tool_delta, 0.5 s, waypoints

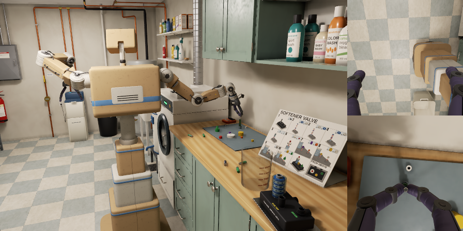R 497 522 1931, 38 91 14, 34 0 -94, 1, tips 0 -9 146, 0 9 146. L -781 366 1922, 0 100 0, 96 0 29, 126, tips 0 75 146, 0 -74 147. Base. Camera 642, -1 26 97, 100 2 0

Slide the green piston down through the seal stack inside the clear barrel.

R510500475500501501499t500508496i500487495 L500500500500500500500 B500500500
